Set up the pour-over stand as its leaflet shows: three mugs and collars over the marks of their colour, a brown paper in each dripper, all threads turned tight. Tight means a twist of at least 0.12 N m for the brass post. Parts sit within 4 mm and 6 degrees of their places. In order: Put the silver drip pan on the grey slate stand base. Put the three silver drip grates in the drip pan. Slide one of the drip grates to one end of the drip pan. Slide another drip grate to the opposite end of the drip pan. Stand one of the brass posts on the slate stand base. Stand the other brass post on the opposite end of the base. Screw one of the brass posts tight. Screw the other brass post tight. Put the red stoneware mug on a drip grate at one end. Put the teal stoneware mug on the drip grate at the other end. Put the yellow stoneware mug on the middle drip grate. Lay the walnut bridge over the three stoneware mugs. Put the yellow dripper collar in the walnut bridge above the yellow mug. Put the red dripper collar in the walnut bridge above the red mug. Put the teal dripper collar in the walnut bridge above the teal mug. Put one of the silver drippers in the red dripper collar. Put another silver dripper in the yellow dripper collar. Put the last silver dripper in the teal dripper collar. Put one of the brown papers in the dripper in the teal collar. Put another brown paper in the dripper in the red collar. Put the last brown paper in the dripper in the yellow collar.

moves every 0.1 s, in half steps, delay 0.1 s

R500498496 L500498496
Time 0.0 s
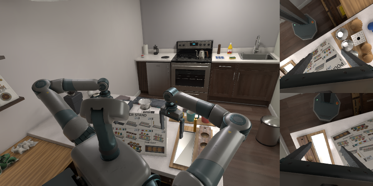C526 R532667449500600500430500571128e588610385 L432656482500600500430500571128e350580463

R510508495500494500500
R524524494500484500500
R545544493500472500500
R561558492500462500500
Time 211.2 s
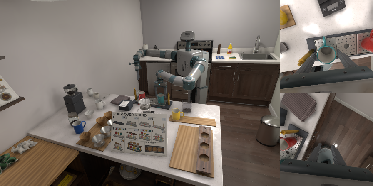C526 R477678720500600500509500600044e500614802 L536701631501600500410501544094e591637567

L502494500
L504466500
L502436496500498502500
L495408480500494502500
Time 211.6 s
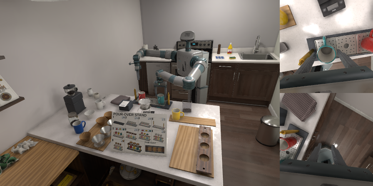C526 R478678720500600500509500600044e500614802 L536698631500600500410500544094e591635567

L489398455500488500503
L477410420500480500500
L473430392500472500500e542462475
L485458373500466500500e558476470
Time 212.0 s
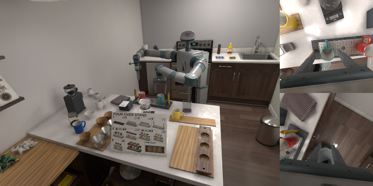C526 R478678720500600500509500600044e500614802 L533683621500600500407500536097e595628564

L501480364500462500500e571488465
L527500364500458500500e589500460
L547514367500458500503e597506460
L565526374498456500500
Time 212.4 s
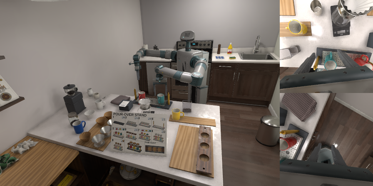C526 R478678720500600500509500600044e500614802 L535682600500600501401500514100e608626558

L576534381498458500500
L584540387498458500500
L588544392500460500500
L589544396500460500500
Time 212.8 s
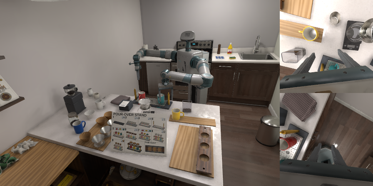C526 R478678720500600500509500600044e500614802 L547688581500600500400500491100e627629553

L587544400500462500500
L576536415498466500500
L561530432498474500503
L541518455498482500500
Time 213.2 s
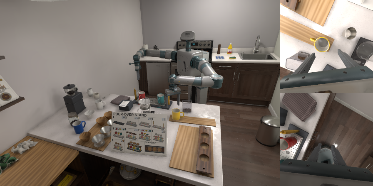C526 R478678719500600500509500600044e500614802 L560695565500600501404500471103e643631551

L526512472498488500500
L515504485
L509502493
L506500496500498500500
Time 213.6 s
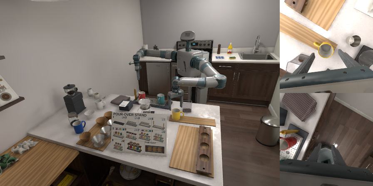C526 R478678719500600500509500600044e500614802 L562696562500600500405500468103e647631551

hold
hold
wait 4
L500496506
hold
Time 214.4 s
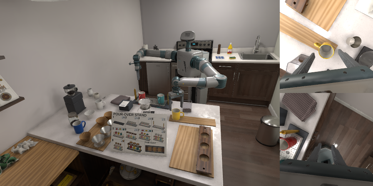C526 R478678719500600500509500600044e500614802 L563697562500600500406500467103e647631551

hold
hold
hold
L502498502500492500500
L502498502500484500500e494492500
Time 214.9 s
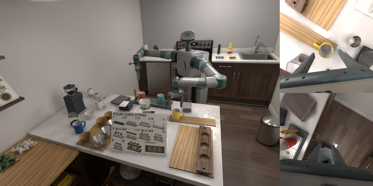C526 R478678719500600500509500600044e500614802 L562696563500600500406500466103e647631551

L502498502500476500500
L502498502500472500500
L502498502500472500500
L502502502500478500500
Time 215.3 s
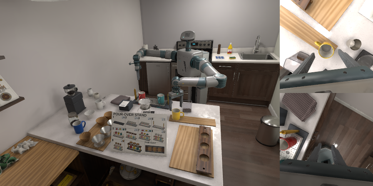C526 R478678719500600500509500600044e500614802 L562696563500600500411500454103e647630551

L502524502500486500500
L502548502
L502558502
L500554502
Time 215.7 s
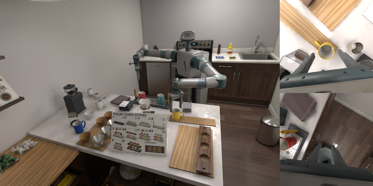C526 R478678719500600500509500600044e500614802 L562702563500600500414500449103e647632551

L502538502
L502522502
L502510502
hold
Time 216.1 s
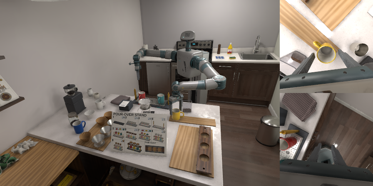C526 R478678719500600500509500600044e500614802 L562708563500600500414500449103e647634551

hold
hold
L502498502498500500460
L502498502500500500460
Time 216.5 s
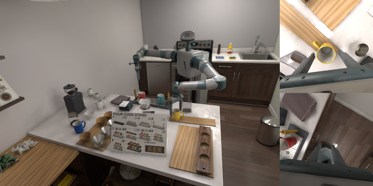C526 R478678719500600500509500600044e500614802 L562708562500600500414500449075e647634551

L502498502500500500460
L502498502500500500490
L502480504500500500490
L502448504500500500490
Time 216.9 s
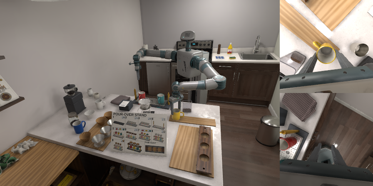C526 R478678719500600500509500600044e500614802 L562708563500600500414500449075e647634551

L493416510500504500500
L478398523500514500500
L461402541500528500500
L442422556498540500500
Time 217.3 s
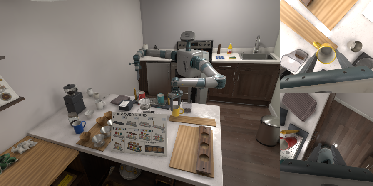C526 R478678719500600500509500600044e500614802 L560694565500600500411500454075e644631551

L431442568498546500500e409482506
L425454573500550500500
L423458575500552500500
L423458575500552500500
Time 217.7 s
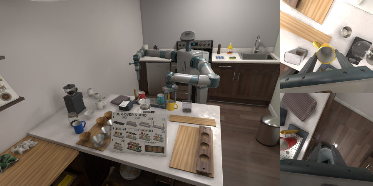C526 R477678719500600500509500600044e500614802 L547686577501600500402501482075e630628552

L423460575500552502500
L423460575500552502500
L425464575500552502500
L427464577500552500500
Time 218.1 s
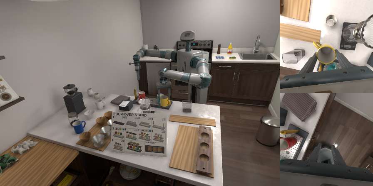C526 R478678719500600500509500600044e500614802 L535680588500600500401500510075e614626556

L427468577500552500500
L430470579500552500500e403484542
L434476582500552502500e411484542
L438480584500552502500e415486544
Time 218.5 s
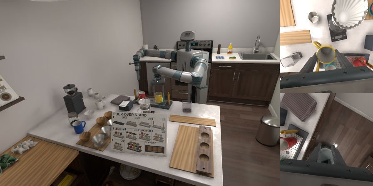C526 R477678720500600500509500600044e500614802 L523676601500600500408500538075e600624562

L442488584500552502500e415490548
L446494587500552502500
L452504591500552502500
L459516597500552502500
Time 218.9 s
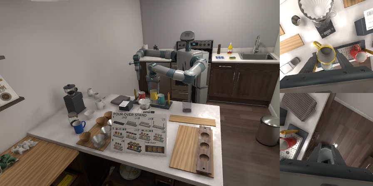C526 R477678720500600500509500600044e500614802 L514676614500600500422500563075e587623569

L471532604500552500500
L482548611500554500500
L490562614500552500500
L496568614500550500500
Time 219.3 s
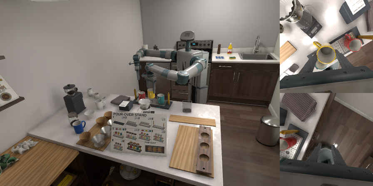C526 R477678720500600500509500600044e500614802 L511684631500600500443500582075e577627577

L499566600500542500500e451534547
L501558574500532500500
L503546544502520502500
L505532520
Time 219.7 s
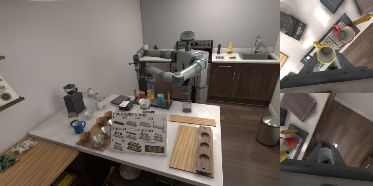C526 R477678720500600500509500600044e500614802 L511694643500600500458500591075e571632583

L504518506
hold
hold
hold
